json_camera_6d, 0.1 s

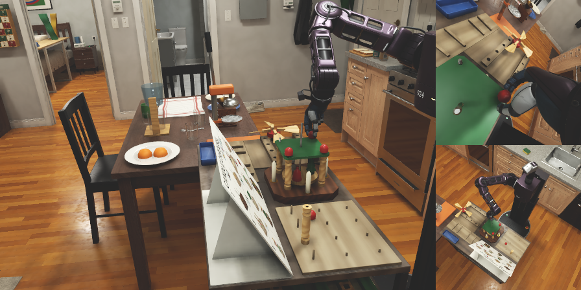R 316 -40 1166, 7 98 16, -8 -15 99, 34, tips 13 16 104, 20 62 105, 6 63 106, -9 34 55, -18 33 50. Base. Camera 617, -5 -91 -40
{"arm": {"position": [0.316, -0.040, 1.166], "rotation": [-0.994, 0.083, -0.069, -0.081, -0.152, 0.985], "gripper": 0.034, "thumb": [0.013, 0.016, 0.104], "index": [0.020, 0.062, 0.105], "middle": [0.006, 0.063, 0.106], "ring": [-0.009, 0.034, 0.055], "little": [-0.018, 0.033, 0.050]}, "base": [0.000, 0.000, 0.000]}

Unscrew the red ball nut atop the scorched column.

{"arm": {"position": [0.316, -0.040, 1.166], "rotation": [-0.994, 0.084, -0.070, -0.083, -0.151, 0.985], "gripper": 0.023, "thumb": [0.013, 0.021, 0.104], "index": [0.020, 0.057, 0.105], "middle": [0.006, 0.057, 0.105], "ring": [-0.009, 0.034, 0.054], "little": [-0.018, 0.033, 0.050]}, "base": [0.000, 0.000, 0.000]}
